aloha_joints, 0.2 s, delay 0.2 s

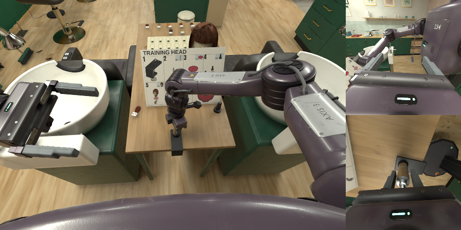R joints 78 12 -109 72 -66 -5 44, 490 -42 86, 0 -1 -100, -95 -30 0, 40. L joints -18 54 40 137 -65 60 -125, 288 151 506, -11 -99 -7, -99 12 -7, 110. Torso joints 857. Base. Head -3 57. Camera 125 -2 755, 54 -3 -84, -6 -100 0
[-0.318, 0.948, 0.701, 2.391, -1.134, 1.048, -2.173, 1.00, 1.357, 0.211, -1.899, 1.265, -1.156, -0.095, 0.768, 0.36, 0.857, 0.000, 0.000, 0.000, -0.060, 0.991]

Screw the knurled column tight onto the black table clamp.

[-0.320, 0.948, 0.700, 2.391, -1.134, 1.047, -2.177, 1.00, 1.467, 0.172, -2.083, 1.306, -1.027, 0.031, 0.013, 0.36, 0.858, 0.000, 0.000, 0.000, -0.063, 0.990]
